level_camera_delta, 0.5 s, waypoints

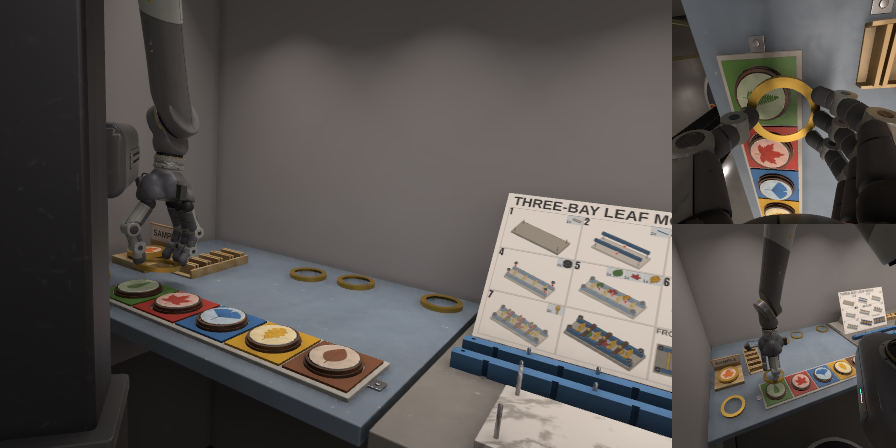R -355 271 965, -8 99 -9, 63 12 77, 64, tips 0 -42 176, 30 39 178, 0 45 178, -30 40 178. Base. Camera 358, 1 19 98, 100 -7 0

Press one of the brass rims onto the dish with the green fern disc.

R476523473498500501486t500519496i500493499m500487498r500492498 B500500500
